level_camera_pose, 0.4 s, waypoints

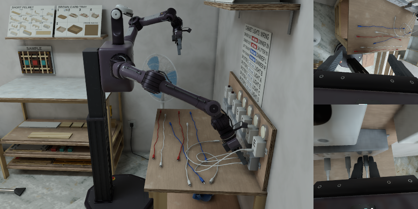R 388 691 1040, 51 81 -29, -10 -28 -96, 13. L 159 347 1910, 9 87 -49, -3 -49 -87, 110. Base. Camera 1622, 0 37 93, 100 1 0
R597673510551581471490472404013 L540587727509587451497451413110 B500500500

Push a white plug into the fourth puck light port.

R595670511552581472491472404026 L540587728509587451497451413110
